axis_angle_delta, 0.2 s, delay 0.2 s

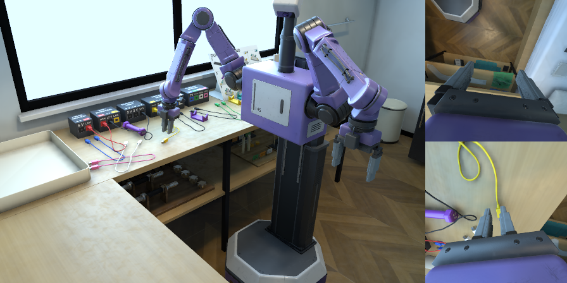R 322 -459 56, 5 -13 -99, -37 92 -14, 20. L 329 486 278, 0 0 -100, 0 100 0, 94. Base. Camera 1193 913 801, -58 -68 -45, -77 64 0

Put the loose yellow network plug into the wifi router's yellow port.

right position: -0.8 0.0 -1.5; rotation: -0.96 -0.28 0.05 0.8; gripper: 1.4
left position: 0.0 0.0 0.0
base: 0.0 0.0 0.0
